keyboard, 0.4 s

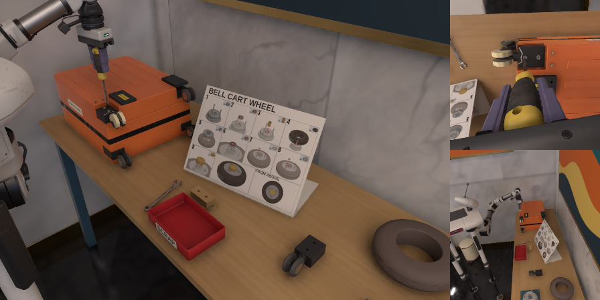R -388 394 1081, 0 100 0, -81 0 59, 33. Base. Camera 745, 0 55 84, 100 0 0

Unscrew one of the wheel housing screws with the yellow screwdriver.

> f11 w1 x32
